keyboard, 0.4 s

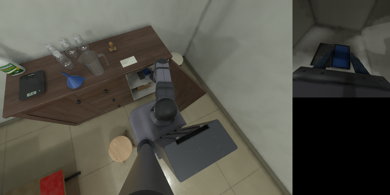R 9 947 691, -32 61 73, 91 -2 41, 75. Camera 1431, 0 93 37, 100 0 0

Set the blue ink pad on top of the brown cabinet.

> d46 r60 s57 k1 q3 x10
